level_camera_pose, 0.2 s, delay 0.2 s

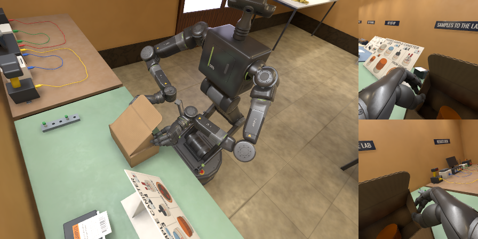R -133 720 633, -45 46 -76, -89 -33 32, 10, tips 17 35 125, 24 65 127, 6 54 124, -10 43 56, -22 41 51. L -16 718 476, -85 47 -23, -7 34 94, 9, tips 18 -33 125, 24 -62 127, 6 -52 123, -10 -43 56, -22 -42 51. Base. Camera 1648, 11 76 65, 99 -14 0
R467680408455546424411467532010t500500500i500500500m500500500r500500500l500500500 L496679369415547477493534594009t500500500i500500500m500500500r500500500l500500500 B500500500

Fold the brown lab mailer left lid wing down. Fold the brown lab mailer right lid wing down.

R467680408455547424411467532028t498491499i499504499m500512501r500496507l501498508 L496680369415547477494534594027t497507500i500494498m500485502r500502509l501502507
